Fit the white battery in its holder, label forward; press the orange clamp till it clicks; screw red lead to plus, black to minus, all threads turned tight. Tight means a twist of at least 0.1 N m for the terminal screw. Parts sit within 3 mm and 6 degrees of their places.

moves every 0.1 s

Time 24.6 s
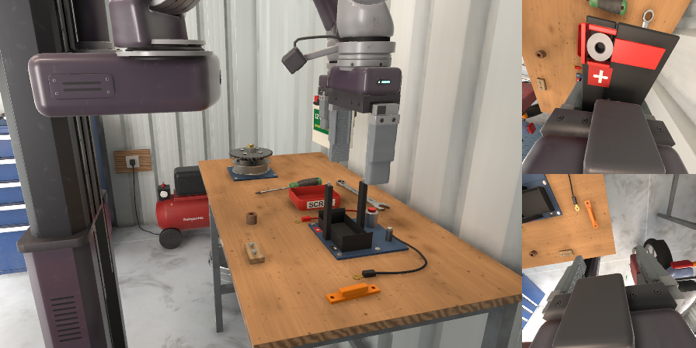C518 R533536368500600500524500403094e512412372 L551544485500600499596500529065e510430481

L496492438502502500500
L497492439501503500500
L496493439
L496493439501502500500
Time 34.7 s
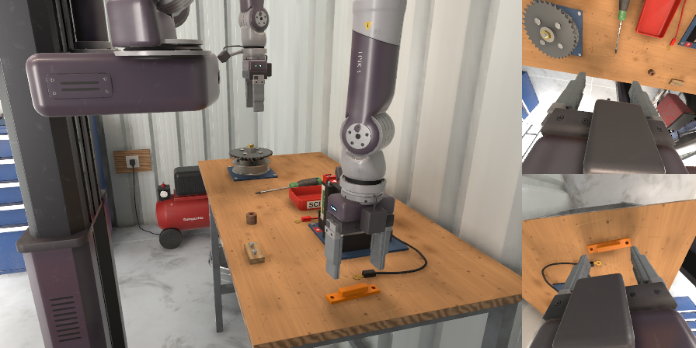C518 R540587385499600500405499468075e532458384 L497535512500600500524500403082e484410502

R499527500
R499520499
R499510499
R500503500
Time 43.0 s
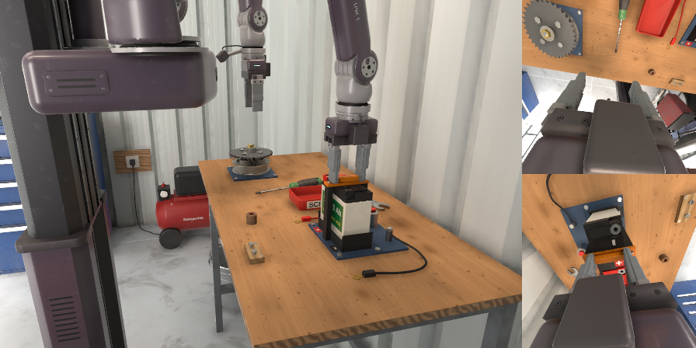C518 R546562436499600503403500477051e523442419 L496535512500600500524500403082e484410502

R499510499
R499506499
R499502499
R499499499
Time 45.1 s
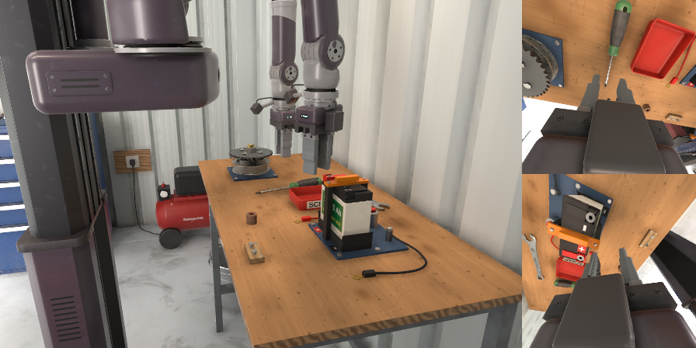C518 R527556431499600502436501424037e513432418 L517569512500600500531500405034e508442507

R463510489500464500500
R462511489500464499495
R463515489500465499500
R463521489499465500496e473521495
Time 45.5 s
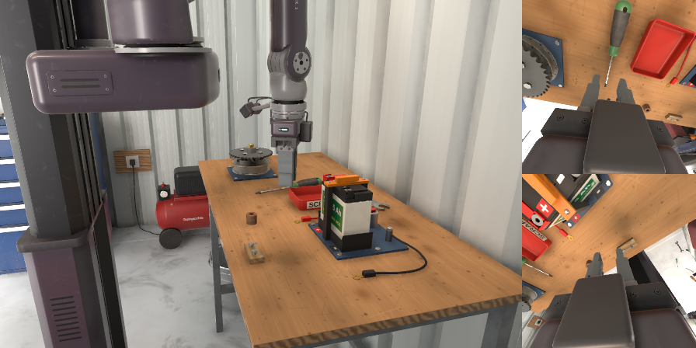C518 R512561427500600501482501402027e504435419 L517569512500600500531500405034e508442507

R468529491500469501500e473529492
R474534492500474500500e477535492
R482534494500483500500e484534495
R489531496500490500500e492531499
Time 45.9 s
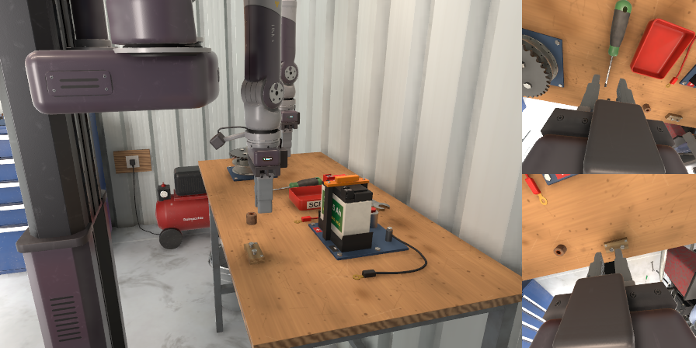C518 R501575424500600500519500402023e496449417 L517569512500600500531500405034e508442507

R494529498500495500500e501528505 L499500499
R497526499e505526509
R498519500501499500500e507519508 L499499499
R499508500e503508503
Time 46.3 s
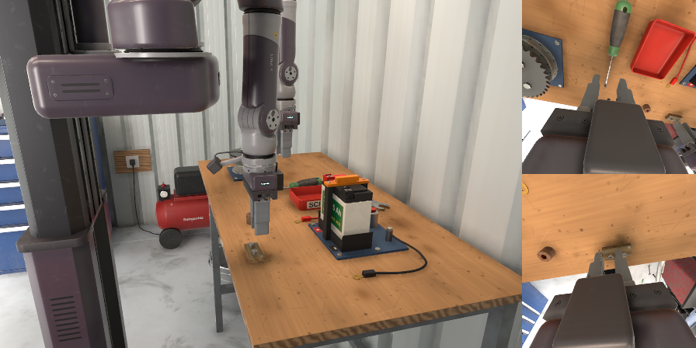C518 R500586423500600500524500403023e497459420 L517569512500600500531500405034e508442507

Re501502500
hold
hold
hold
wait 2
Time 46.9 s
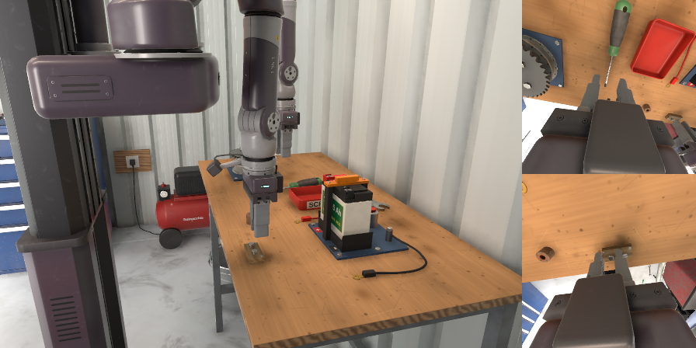C518 R500586423500600500524500403023e497460420 L517569512500600500531500405034e508443507

L500499498
hold
L500500498
hold
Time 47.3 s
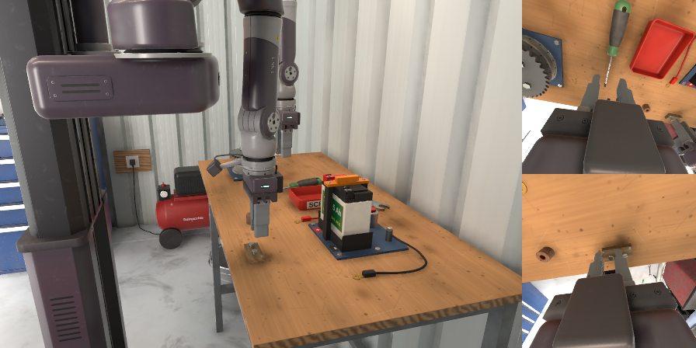C518 R500586423500600500524500403023e497460420 L517569512500600500531500405034e508443507

hold
hold
R497507498e502507505 Le500500500
R494513497e504513510
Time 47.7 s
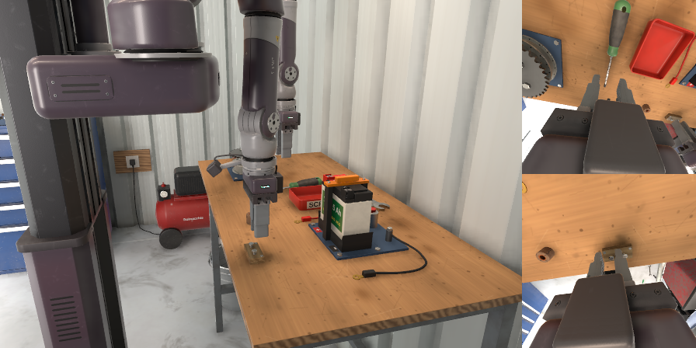C518 R499587423500600500524500403023e498461421 L517569512500600500531500405034e508443507

R494515497e503515510 Le500500500
R497512498e502513507 Le500500500
R499507499
hold
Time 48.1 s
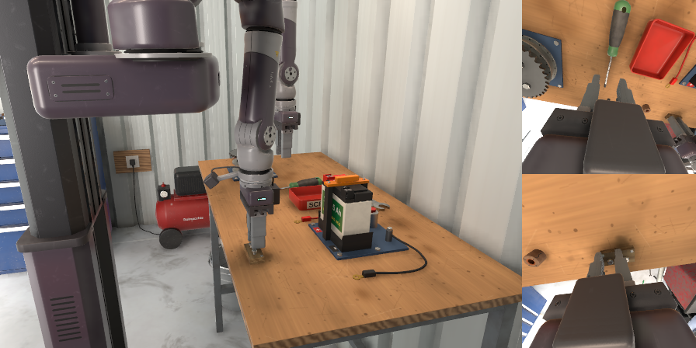C518 R498593423500600500524500403023e499466424 L518569512500600500531500405034e508443507

hold
hold
R499500499500500500486
hold
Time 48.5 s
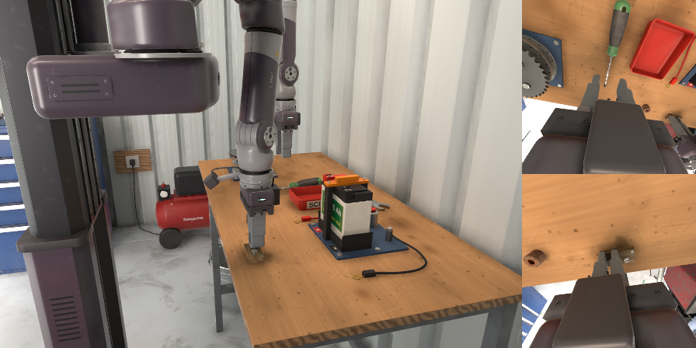C518 R498593423500600500524500403010e499466424 L517569512500600500531500405034e508443507

hold
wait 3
R499491499e501492503
R500483501e502484505
R506481514e500482508
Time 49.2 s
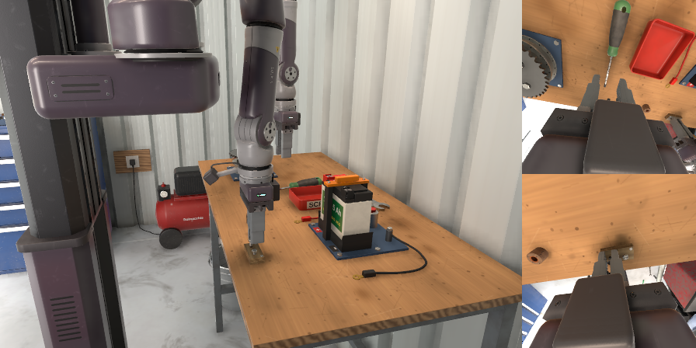C518 R498589423500600500524500403010e499463425 L518569512500600500531500405034e508443507

R512486529e499486512
R517493543e501494520
R520499551e500503519 Le500500500
R522502554500501500500e499509517 Le500500500
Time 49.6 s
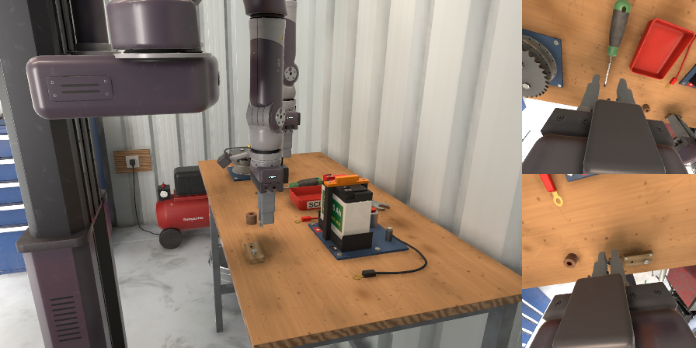C518 R504586439500600500524500403010e499460431 L517569512500600500531500405034e508443507

R522502552e501512516 Le500500500
R518501544e502512514 Le500500500
R515501534500500499500
R520504518496500499500
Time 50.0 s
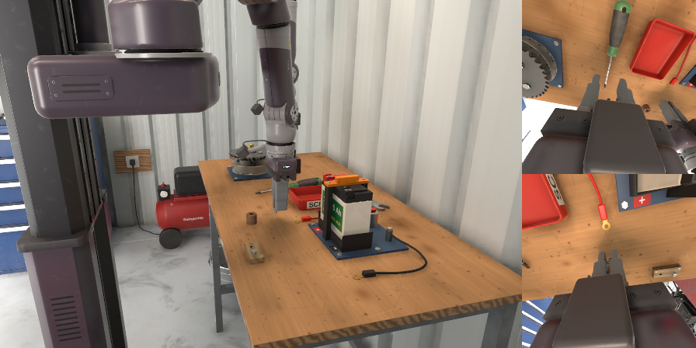C518 R512587458500600499523499403010e500465437 L518569512500600500531500405034e508443507

R528506504493500498500
R530506497492500497500
R527505496493500497500
R519503497
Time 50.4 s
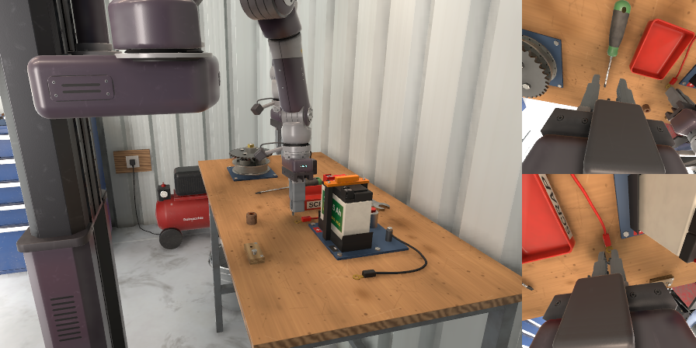C518 R524590459503599488523488403010e504471438 L518569512500600500531500405034e508443507

R512500498
R505499499
hold
hold
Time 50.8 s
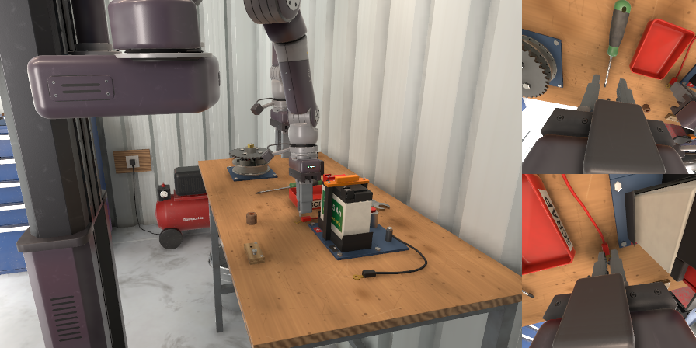C518 R527590459503599488523487404010e506472438 L517569512500600500531500405034e508443507

R500499499
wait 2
R499499499
hold
R498500499500499500500
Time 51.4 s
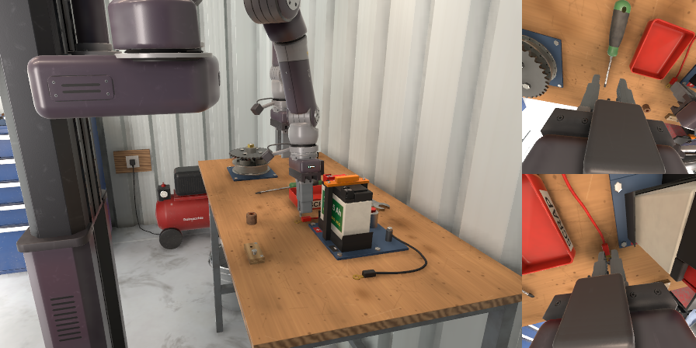C518 R527590459503599488523487404010e506472438 L517569512500600500531500405034e508443507

R495505500501498501500
R492509501503497501500
R494508500503498501500
R497505499
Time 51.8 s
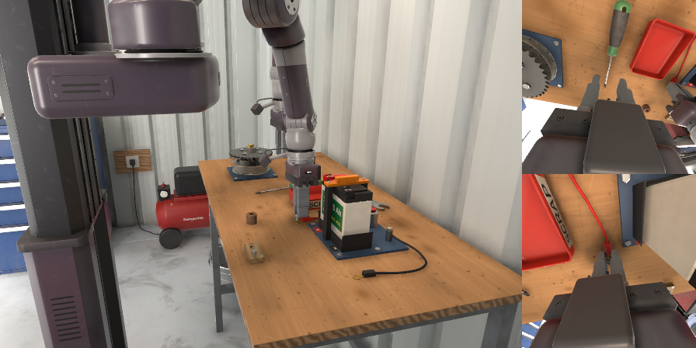C518 R525593459502600490526490404010e506474438 L517569512500600500531500405034e508443507

R500502499
R501502499
R501502499
R500502499
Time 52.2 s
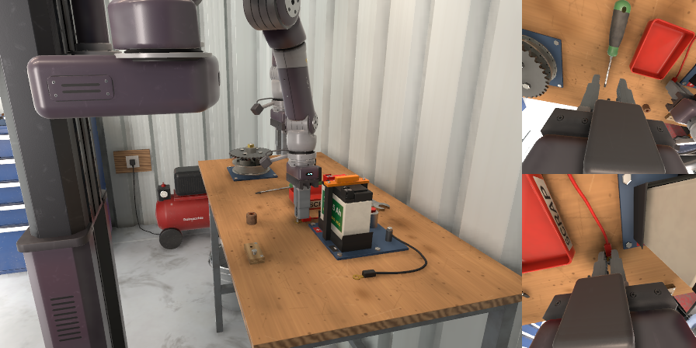C518 R526594460502600491526490404010e506475438 L517569512500600500531500405034e508443507

R499502498
R499502498
hold
hold
R499500498
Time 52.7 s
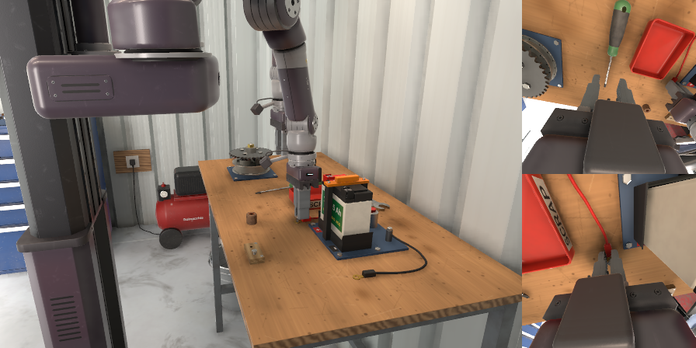C518 R526594459502600491526490404010e506476438 L517569512500600500531500405034e508443507

R499499498500500500505
hold
R499499499
hold
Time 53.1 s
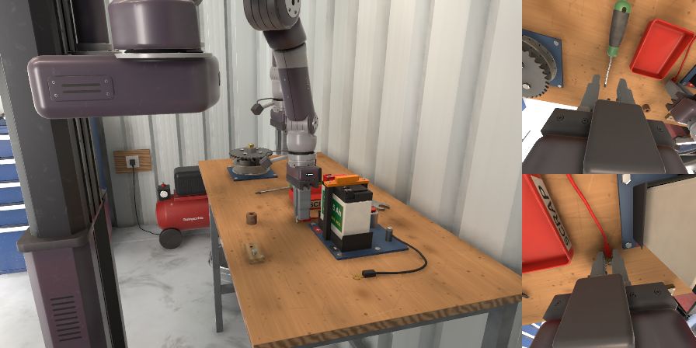C518 R525594459502600490526490404015e506476438 L518569512500600500531500405034e508443507

hold
hold
R500499498
R500500498
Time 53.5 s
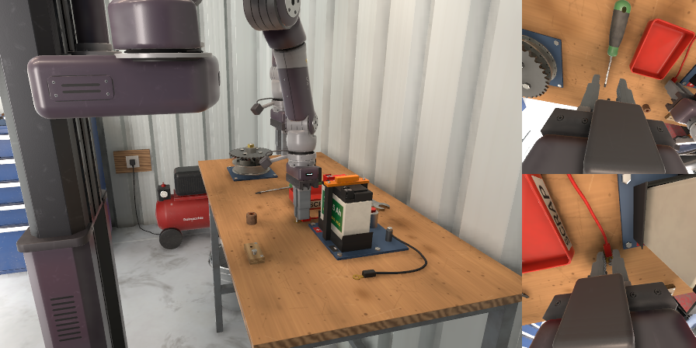C518 R526594459502600490526490404015e506476438 L517569512500600500531500405034e508443507

R499502498
R499504499
R499504499
R500502499
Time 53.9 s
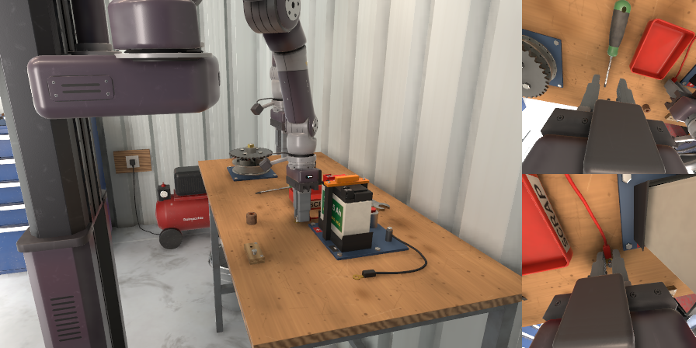C518 R525596459502600490526490404015e506477438 L517569512500600500531500405034e508443507

hold
hold
hold
R499499499500500500497
